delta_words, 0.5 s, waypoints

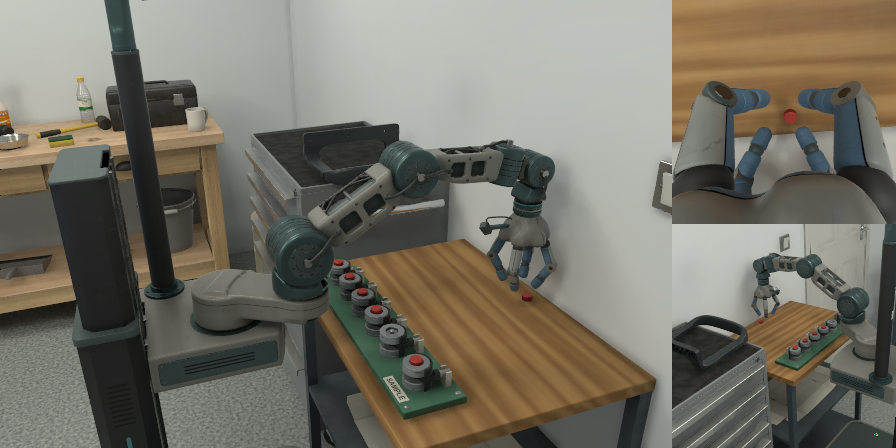R 397 645 1188, -1 100 0, 52 1 86, 52, tips 0 -36 157, 36 0 157, 0 35 158, -36 0 157. Base. Camera 714, -1 39 92, 100 3 0

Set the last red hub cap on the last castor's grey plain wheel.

R right 8 down 14 away 3 tipright 1t500501500i500500500m500500500r500500500 B500500500
